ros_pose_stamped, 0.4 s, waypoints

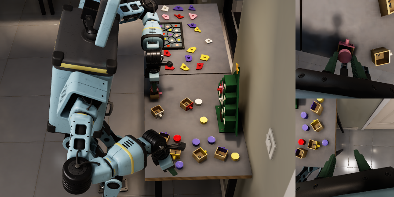R 349 -401 200, 34 8 -94, 25 -97 0, 50. L 288 173 71, 1 1 -100, 4 -100 0, 36. Base. Camera 283 -1342 1639, -1 67 -74, 100 -1 -3
right_pose: {position: {x: 0.3493, y: -0.4009, z: 0.1997}, orientation: {x: -0.976, y: -0.126, z: -0.175, w: 0.021}}
right_gripper: {position: 0.0501}
left_pose: {position: {x: 0.2877, y: 0.1728, z: 0.0713}, orientation: {x: -1.000, y: -0.022, z: -0.003, w: 0.002}}
left_gripper: {position: 0.0356}
base: {forward: 0.0000, left: 0.0000, turn_left: 0.000}

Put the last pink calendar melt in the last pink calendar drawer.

right_pose: {position: {x: 0.3494, y: -0.4007, z: 0.2000}, orientation: {x: -0.976, y: -0.126, z: -0.175, w: 0.021}}
left_pose: {position: {x: 0.2884, y: 0.1729, z: 0.0680}, orientation: {x: -1.000, y: -0.021, z: 0.001, w: 0.001}}
left_gripper: {position: 0.0337}
